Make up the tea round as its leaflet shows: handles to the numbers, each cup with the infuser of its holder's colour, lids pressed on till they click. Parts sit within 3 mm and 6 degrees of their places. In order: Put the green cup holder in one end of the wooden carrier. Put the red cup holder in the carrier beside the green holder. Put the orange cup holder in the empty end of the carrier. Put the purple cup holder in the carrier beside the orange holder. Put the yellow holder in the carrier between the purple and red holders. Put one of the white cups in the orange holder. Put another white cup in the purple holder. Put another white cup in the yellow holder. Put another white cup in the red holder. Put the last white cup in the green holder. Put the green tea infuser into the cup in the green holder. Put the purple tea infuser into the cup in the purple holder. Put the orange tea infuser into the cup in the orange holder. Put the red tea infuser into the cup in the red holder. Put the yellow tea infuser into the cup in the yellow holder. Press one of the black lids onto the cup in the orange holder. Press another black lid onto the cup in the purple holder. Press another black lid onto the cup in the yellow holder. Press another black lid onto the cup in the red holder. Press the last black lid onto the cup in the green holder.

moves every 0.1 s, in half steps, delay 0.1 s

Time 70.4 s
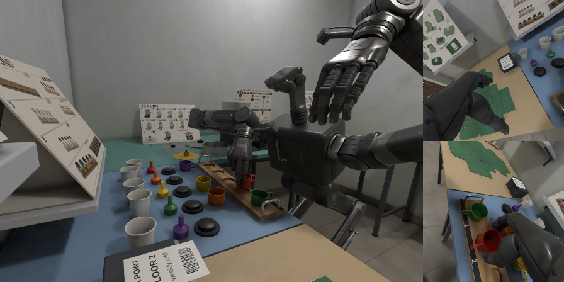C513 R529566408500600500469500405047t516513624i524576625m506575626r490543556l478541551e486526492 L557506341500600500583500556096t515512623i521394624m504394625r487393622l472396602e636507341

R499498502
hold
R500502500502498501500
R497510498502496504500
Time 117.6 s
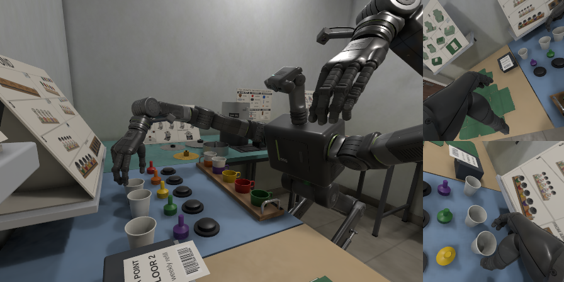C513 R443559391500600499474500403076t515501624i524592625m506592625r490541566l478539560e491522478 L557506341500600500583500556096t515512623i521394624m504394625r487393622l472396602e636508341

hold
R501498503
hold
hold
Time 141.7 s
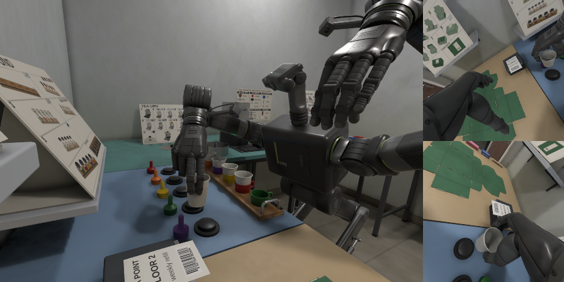C513 R498549361499600500511500401046t515514624i524575625m506575625r490541562l478540555e487519461 L551506327500600500583500556096t515512623i521394624m504394625r487393622l472396602e630507327

R602500567501416498500e485534514
R602498567501416498500t500505500i500497500m500497499r499501499e491532504
R602498567501416498500e495532493
R602500567502416497500e500532479
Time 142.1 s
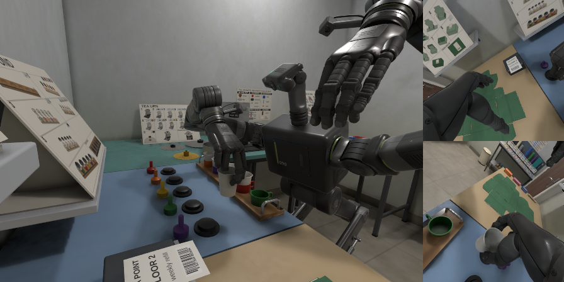C513 R518549374499600499563500423045t515515625i524575625m507574625r490541561l478540555e485524463 L551506327500600500583500556096t515512623i521394624m504394625r487393622l472396602e630507327

R598504562502420497500e504526477
R591504558501424498500e509518473
R576512549501438498500e509516473
R555516537501454498500e508514479
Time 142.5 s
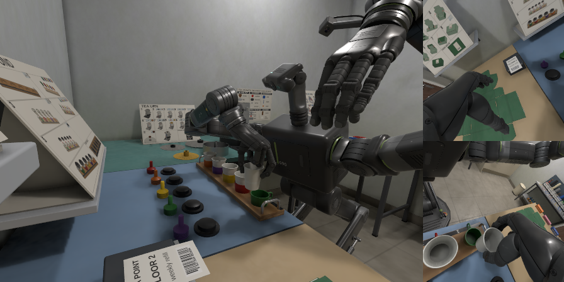C513 R536550385499600499593500463044t515515625i524574625m507574625r490542561l478540555e486528459 L551506327500600500583500556096t515512623i521394624m504394625r487393622l472396602e630507327

R527514521501474498500e503508490
Re502504492
hold
R502498501
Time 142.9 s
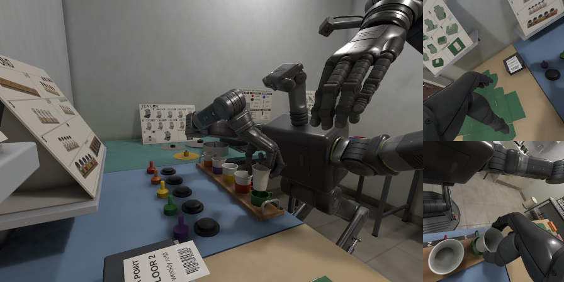C513 R539553388500600500597500474044t515515625i524574625m507574625r490542561l478540555e486529457 L551506327500600500583500556096t515512623i521394624m504394625r487393622l472396602e630507327

hold
hold
hold
R500500500
hold
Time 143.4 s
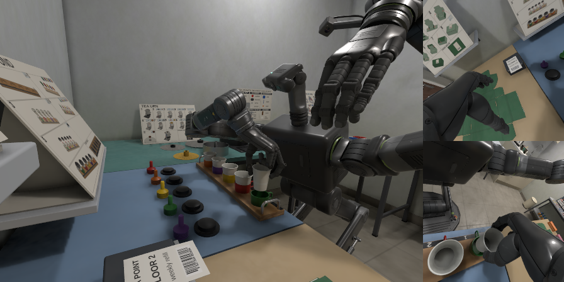C513 R540552388500600500597500474044t515515625i524574625m507574625r490542561l478540555e486529457 L551506327500600500583500556096t515512623i521394624m504394625r487393622l472396602e630507327

hold
R501498503
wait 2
R502508501
R503520499
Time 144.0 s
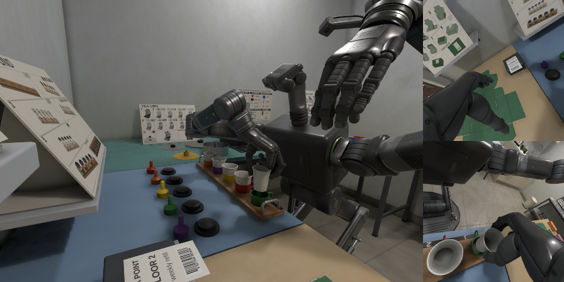C513 R540553387500600500597500474044t515515625i524574625m507574625r490542561l478540555e486529457 L551506327500600500583500556096t515512623i521394624m504394625r487393622l472396602e630507327

R501540498
R500550500
R501548503
R501536503
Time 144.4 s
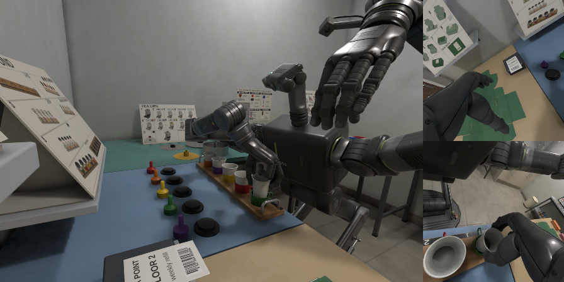C513 R540562387500600500597500474044t515515625i524574625m507574625r490542561l478540555e485535457 L551506327500600500583500556096t515512623i521394624m504394625r487393622l472396602e630507327

R501522503
R501510503
hold
hold
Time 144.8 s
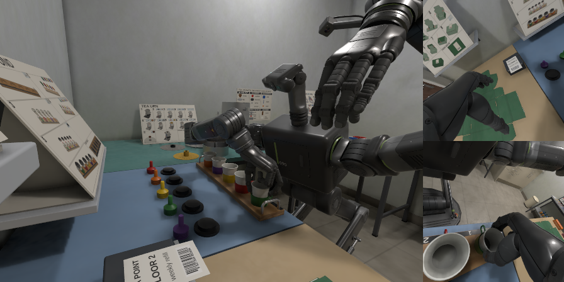C513 R540566387500600500597500474044t515515625i524574625m507574625r490542561l478540555e485537458 L551506327500600500583500556096t515512623i521394624m504394625r487393622l472396602e630507327

hold
R501500503t500502500i500499500m500499500
R500500504t500501500i500500501m500499500
Rt500499500i500501500m500501500
Rt500498500i500502500m500502500
Rt500497500i500503499m500503500
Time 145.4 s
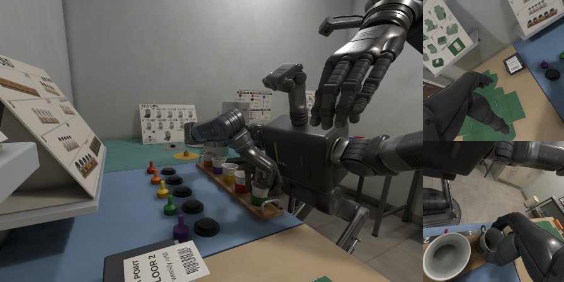C513 R540566387500600500597500474046t515514625i524575626m507575625r490542561l478540555e485537458 L551506327500600500583500556096t515512623i521394624m504394625r487393622l472396602e630507327

Rt500497500i500503500m500504500
Rt500492500i500510500m500510500r500500502l500500501
R501496503t500492500i500511500m500511500r500499503l501499503
R501488503t500495500r500498503e502488501
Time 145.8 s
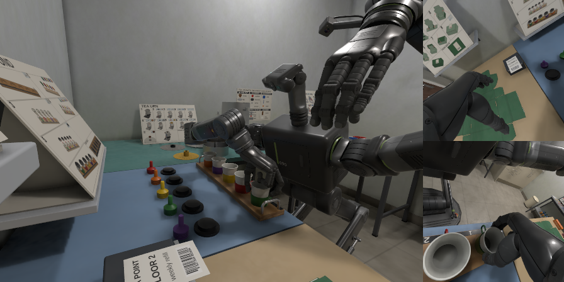C513 R540566387500600500597500474062t515507625i524584626m507584625r490541562l478540556e485537458 L551506327500600500583500556096t515512623i521394624m504394625r487393622l472396602e630507327

R501476503r500499503l501499503
R502466501
R502464501r500500502
R499474502
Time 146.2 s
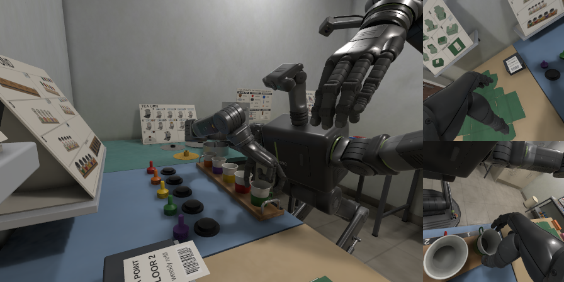C513 R540560387500600500597500474067t515506625i524588625m507588625r490540565l479539559e485534457 L551506327500600500583500556096t515512623i521394624m504394625r487393622l472396602e630507327

R501488503
R501496503
hold
hold
R482490499t500505500i500494500m500494500
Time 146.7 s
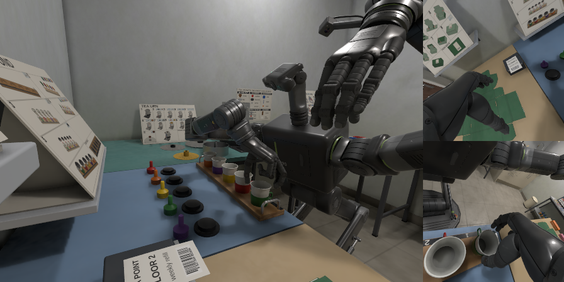C513 R540559387500600500597500474067t515506625i524588625m507588625r490540566l479539559e486533457 L551506327500600500583500556096t515512623i521394624m504394625r487393622l472396602e630507327

R460486497499502497500t500510500i500488500m500489500
R428486493499514495500t500511500i500488500m500488500
R406492491498528492500t500510500i500488500m500488500e483508537
R388496490496544491500t500510500i500495500m500490500e479506552
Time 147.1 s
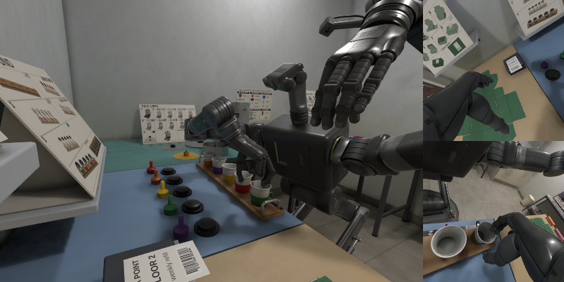C513 R527557385504600499594496465043t515517625i524575625m507575625r490540566l479539559e484534461 L551506327500600500583500556096t515512623i521394624m504394625r487393622l472396602e630507327

R384498488495558493500t500509500i500495500m500495500e479504560
R383498487497568498500t500503500i500496500m500497500e483500557
R383498487498572499500i500499500e486492552
R383498487499574502500t500504499i499498500m500497500r500500499l500500499
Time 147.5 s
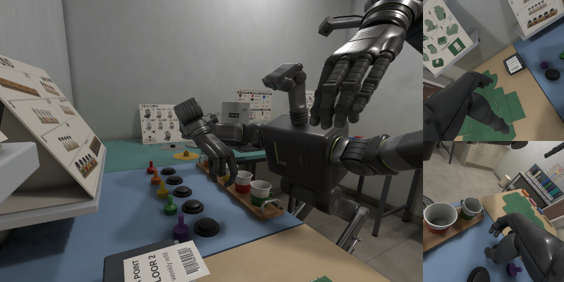C513 R503557382506600495569492428031t515523625i524570625m507569625r490540566l479539559e480534473 L551506327500600500583500556096t515512623i521394624m504394625r487393622l472396602e630507327

R383498487499576502500t500502500i500499500m500499500r501500500l500500501
R387500487499572502500t500505499i500497500m500499500r500500499l500500499
R396508488499568502500t499500500i500499500m500501500r500500501l500500501
R422520491499554502500t500499500e499492513
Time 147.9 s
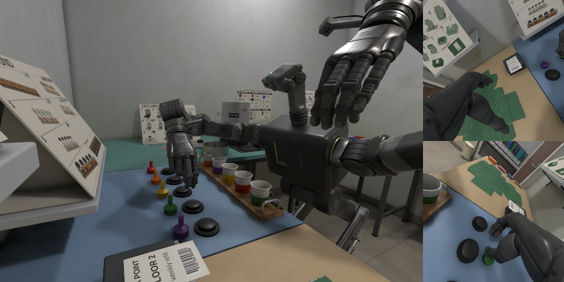C513 R480558378503600493526493404026t515527624i524568625m507568625r490540566l479539559e479532479 L551506328500600500583500556096t515512623i521394624m504394625r487393622l472396602e630507327

R447524495499540502500
R476518498499520502500t500499500
R493506500499508502500
R502500501
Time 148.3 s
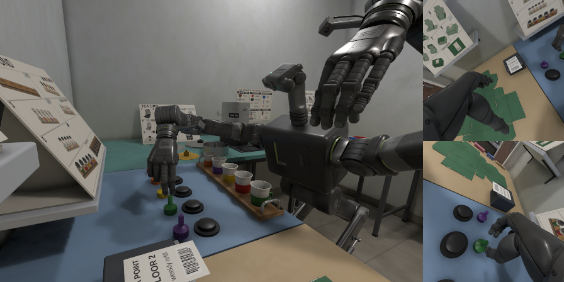C513 R473562377501600492508492401028t515525624i523568625m507568625r490540566l479539560e479531481 L551506327500600500583500556096t515512623i521394624m504394625r487393622l472396602e630507327

hold
hold
R502512501t500505500i500495500m500495500
R502526501
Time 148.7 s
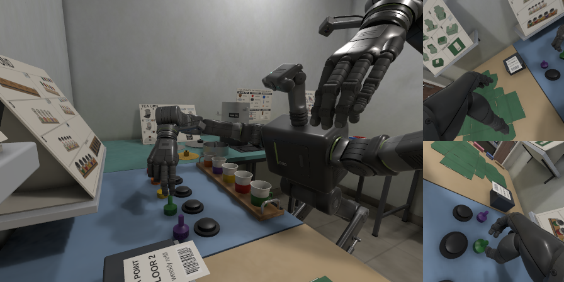C513 R473563377500600492508492401027t515526624i523567625m507568625r490540566l479539560e479531481 L551506327500600500583500556096t515512623i521394624m504394625r487393622l472396602e630507327

R502530501i500495500m500495500
R501520503t500504500i500495500m500495500
Rt500503500i500495500m500495500
R501502503t500504500i500495500m500495500
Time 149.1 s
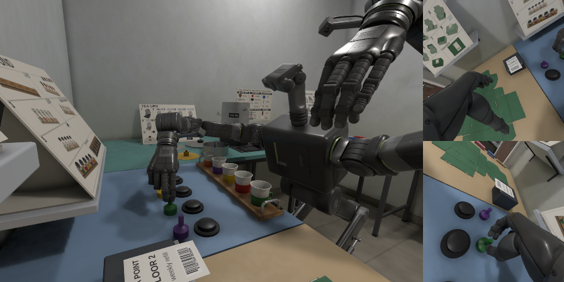C513 R473568377500600492508492401014t515532624i524561626m507561625r490540566l479539560e478534481 L551506327500600500583500556096t515512623i521394624m504394625r487393622l472396602e630507327

Rt500504500i500495500m500495500
Rt500504500i500495500m500495500
Rt500504500i500494500m500495500
Rt500499500i500499500m500497500
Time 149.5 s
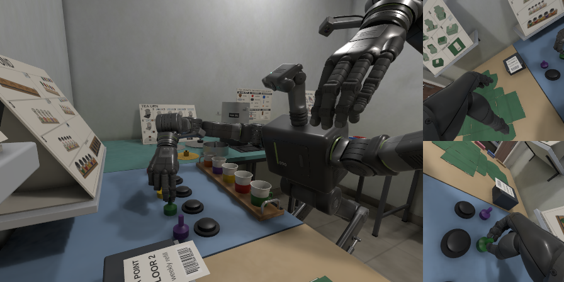C513 R473568377500600492508492401007t515534625i524556626m507556626r490540566l479539560e478534481 L551506327500600500583500556096t515512623i521394624m504394625r487393622l472396602e630507327

Rt500505499i499497499m499498499r500500499l500500499
Rr500500497l501500497
Rt501508498i499496499m500498499
Rr500500497
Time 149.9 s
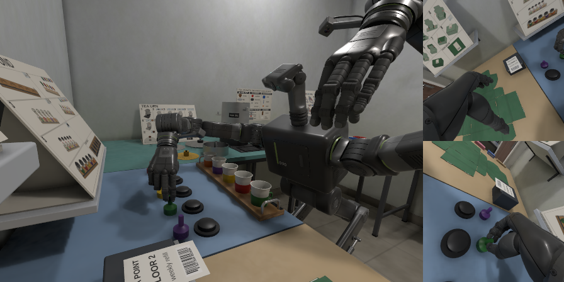C513 R473568377500600492508492401006t515535625i524556626m506555626r490540564l479539558e478534481 L551506327500600500583500556096t515512623i521394624m504394625r487393622l472396602e630507327

Rt501506499r500501497l500501498
R501496503m500497499
R502486504
R503472502
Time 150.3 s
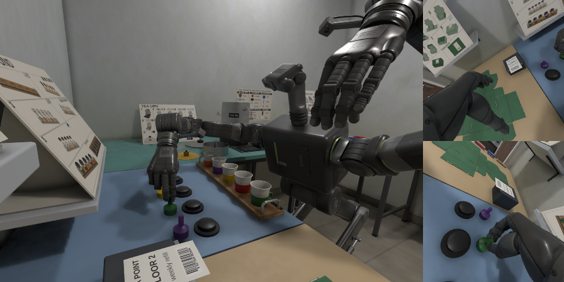C513 R473567377500600492508492401005t515535625i524555626m507555626r490541561l479540556e478534481 L551506327500600500583500556096t515512623i521394624m504394625r487393622l472396602e630507327

R508450502500498500500
R514432504
R533416508500496500500e508456491
R554416511500494500500e509450496
